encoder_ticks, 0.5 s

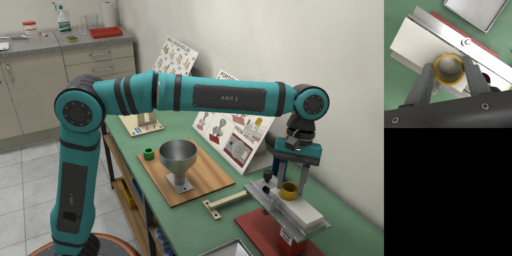R joints 4 9 86 -17 92 -72, 717 -111 209, -14 -29 -95, -93 37 2, 42. Camera 431 -729 755, 4 86 -50, 100 -5 -1
2093,2147,3022,1853,3100,1227,42

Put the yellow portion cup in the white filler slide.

2083,2140,3056,1832,3063,1252,32
